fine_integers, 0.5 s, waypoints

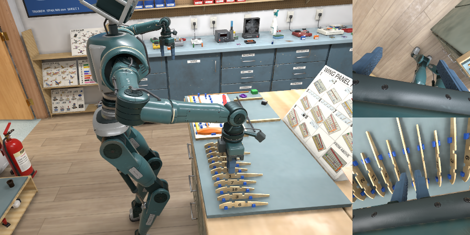R 349 -544 65, 0 0 -100, -18 -98 0, 16. L 332 445 193, 0 1 -100, 40 -92 -1, 110. Base. Camera 60 -1142 637, 16 86 -49, 97 -22 -6
34892,-54427,6532,31290,-2772,-25,1578,33249,44524,19311,-30684,-6358,-42,11000,0,0,0

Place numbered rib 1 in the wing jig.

34946,-54226,3812,31216,-2733,107,1578,33250,44526,19307,-30683,-6357,-40,11000,-3,-5,0
